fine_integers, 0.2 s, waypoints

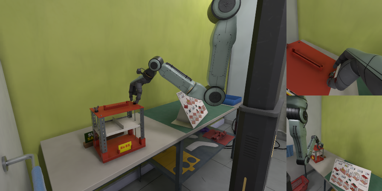R 476 217 288, 6 21 -98, 99 -15 3, 25, tips 21 25 149, 20 86 150, 8 52 88, -14 48 80. Base. Camera -204 792 528, 70 -67 -24, -70 -72 -2
47614,21713,28766,-22804,-19662,-2796,2536,2065,2465,14896,1976,8646,15020,826,5175,8830,-1357,4794,7987,0,0,0

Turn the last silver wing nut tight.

47774,21985,31144,-21490,-21444,-2436,2408,1929,2582,14872,1979,8540,15003,823,5233,8918,-1358,4780,7966,-8,0,3
